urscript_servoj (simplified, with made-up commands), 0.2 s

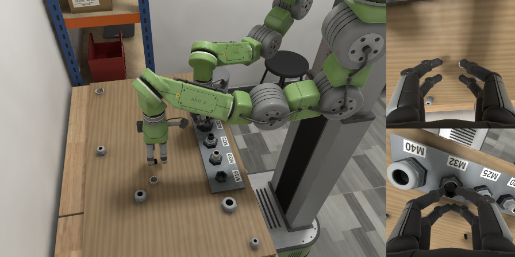R joints -33 -37 79 69 124 143 48, 366 -16 70, 0 0 -100, -32 95 0, 16, tips 19 -16 146, 18 16 146, -18 7 143, -18 -6 143. L joints -8 -5 70 46 55 -142 -33, 529 134 97, 0 0 -100, 11 99 0, 35, tips 18 25 146, 18 -26 146, -18 -25 146, -18 26 146. Torso joints 769. Base. Camera 547 740 832, -14 -68 -72, -98 19 1
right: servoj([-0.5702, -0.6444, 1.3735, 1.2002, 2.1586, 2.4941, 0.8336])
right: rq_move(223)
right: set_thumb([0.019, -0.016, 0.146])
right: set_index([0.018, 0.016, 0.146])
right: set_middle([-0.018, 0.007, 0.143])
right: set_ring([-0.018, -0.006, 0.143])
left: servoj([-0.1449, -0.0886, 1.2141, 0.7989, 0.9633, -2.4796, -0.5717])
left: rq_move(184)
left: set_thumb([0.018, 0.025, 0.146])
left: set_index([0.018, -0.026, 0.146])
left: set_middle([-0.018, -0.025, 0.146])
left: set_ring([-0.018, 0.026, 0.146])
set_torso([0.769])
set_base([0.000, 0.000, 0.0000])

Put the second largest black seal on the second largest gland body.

right: servoj([-0.5623, -0.6246, 1.3268, 1.2348, 2.1439, 2.5135, 0.9852])
right: rq_move(253)
right: set_thumb([0.019, -0.008, 0.143])
right: set_index([0.018, 0.005, 0.142])
right: set_middle([-0.018, 0.005, 0.143])
right: set_ring([-0.018, -0.004, 0.142])
left: servoj([-0.1448, -0.0875, 1.2136, 0.7982, 0.9635, -2.4797, -0.5717])
left: set_thumb([0.018, 0.026, 0.146])
left: set_index([0.018, -0.025, 0.146])
left: set_ring([-0.018, 0.025, 0.146])
set_base([0.000, 0.000, 0.0001])
